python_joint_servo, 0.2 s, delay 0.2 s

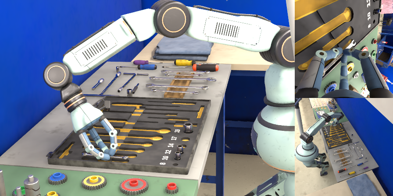R joints -29 57 52 22 89 -100, 418 370 831, -57 19 -80, -41 78 48, 5, tips 0 -12 146, 6 3 143, -11 7 146. Torso joints 197. Base. Camera 20 1507 1423, 23 -91 -34, -97 -23 -5
arm.servo_j([-0.500, 0.991, 0.903, 0.376, 1.552, -1.749])
arm.gripper.move(0.005)
arm.move_thumb(0.000, -0.012, 0.146)
arm.move_index(0.006, 0.003, 0.143)
arm.move_middle(-0.011, 0.007, 0.146)
torso.move(0.197)
base.move(0.000, 0.000, 0.000)

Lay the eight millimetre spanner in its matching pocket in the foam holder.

arm.servo_j([-0.499, 0.997, 0.903, 0.376, 1.545, -1.751])
arm.gripper.move(0.011)
arm.move_thumb(0.000, -0.016, 0.146)
arm.move_index(0.007, 0.004, 0.142)
arm.move_middle(-0.014, 0.008, 0.146)
